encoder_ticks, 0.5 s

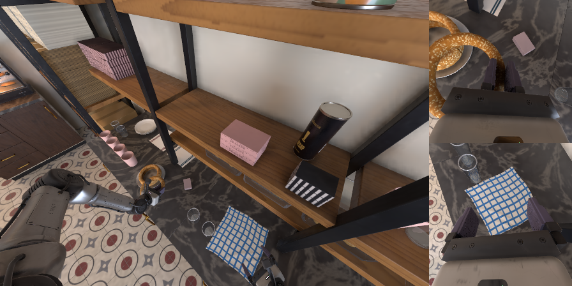R joints -22 1 -5 117 44 -62 108, 333 -95 200, 46 66 -59, 88 -45 17, 94. L joints 43 65 -116 87 -53 -45 -29, 387 496 118, 82 6 -57, 7 -100 0, 19. Torso joints 707. Base. Head 29 49. Camera 229 37 954, 58 32 -75, 48 -88 0
1797,2063,1989,3377,2543,1340,3277,94,2537,2788,729,3033,1445,1539,1716,19,707,0,0,2048,2374,2602

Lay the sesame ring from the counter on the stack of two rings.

1797,2063,1989,3378,2543,1339,3278,94,2572,2769,764,2820,1373,1691,1895,17,707,0,0,2048,2373,2602
